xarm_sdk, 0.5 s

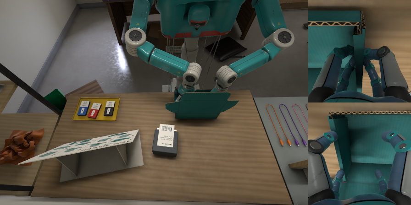R 477 -102 86, -1 -9 -100, 74 67 -7, 100, tips 0 -57 123, 57 0 123, 0 57 123, -58 0 122. L 483 82 38, 11 -1 -99, -67 73 -8, 10, tips 0 11 121, 12 0 122, 0 -12 123, -12 0 122. Base. Camera 935 -213 810, -52 -6 -85, 0 100 -7
right.set_servo_cartesian([476.8, -101.5, 86.0, -176.0, 3.3, 132.2])
right.set_gripper_position(677)
right.move_thumb(0.0, -57.2, 123.2)
right.move_index(56.9, 0.0, 122.9)
right.move_middle(0.0, 56.7, 123.3)
right.move_ring(-58.0, 0.0, 122.2)
left.set_servo_cartesian([483.0, 82.0, 37.5, -175.2, 4.3, -137.1])
left.set_gripper_position(66)
left.move_thumb(0.0, 11.4, 121.0)
left.move_index(11.8, 0.0, 122.5)
left.move_middle(0.0, -11.8, 122.6)
left.move_ring(-12.1, 0.0, 122.3)
base.move(0.0, 0.0, 0.0)

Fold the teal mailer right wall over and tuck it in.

right.set_servo_cartesian([477.3, -102.0, 74.0, -176.0, 3.2, 132.3])
right.set_gripper_position(558)
right.move_thumb(0.0, -50.4, 124.0)
right.move_index(46.6, 0.0, 124.0)
right.move_middle(0.0, 46.1, 124.4)
right.move_ring(-45.8, 0.0, 124.1)
left.set_servo_cartesian([483.4, 83.3, 33.1, -175.7, 4.2, -137.3])
left.set_gripper_position(1)
left.move_thumb(0.0, -9.8, 105.9)
left.move_index(-22.1, 0.0, 92.7)
left.move_middle(0.0, 23.2, 92.6)
left.move_ring(22.0, 0.0, 93.3)
